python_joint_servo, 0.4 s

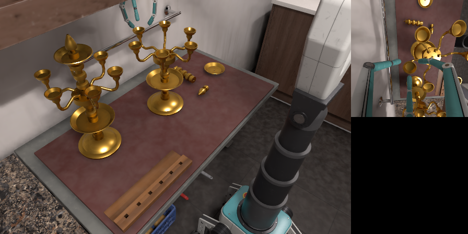R joints 99 -5 -88 57 99 -98 -91, 632 130 357, -6 -1 -100, -90 43 5, 58, tips 0 -35 200, 31 18 200, -30 17 199. Torso joints 534. Base. Camera -116 705 791, 50 -51 -70, -71 -70 1
arm.servo_j([1.723, -0.090, -1.530, 0.995, 1.729, -1.715, -1.594])
arm.gripper.move(0.058)
arm.move_thumb(0.000, -0.035, 0.200)
arm.move_index(0.031, 0.018, 0.200)
arm.move_middle(-0.030, 0.017, 0.199)
torso.move(0.534)
base.move(0.000, 0.000, 0.000)

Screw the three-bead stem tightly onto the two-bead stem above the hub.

arm.servo_j([1.713, 0.194, -1.548, 1.231, 1.714, -1.701, -1.751])
arm.gripper.move(0.057)
arm.move_middle(-0.031, 0.017, 0.199)
